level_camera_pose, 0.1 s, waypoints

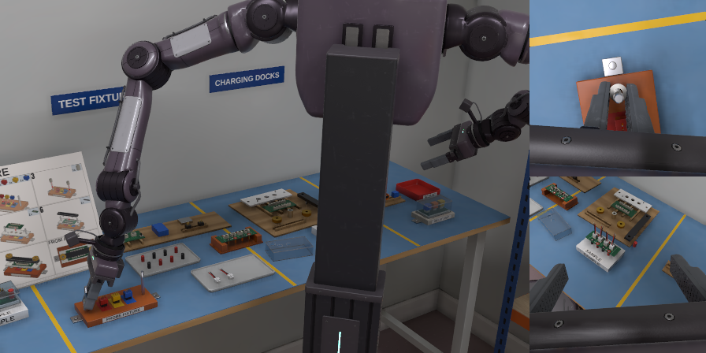R 449 642 1751, -76 52 39, 32 -22 92, 110. L -379 882 1383, -36 93 -12, -32 0 95, 16. Base. Camera 922, 1 38 93, 100 -2 0
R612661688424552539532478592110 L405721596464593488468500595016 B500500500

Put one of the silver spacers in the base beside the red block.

L405722596464592488468500595026
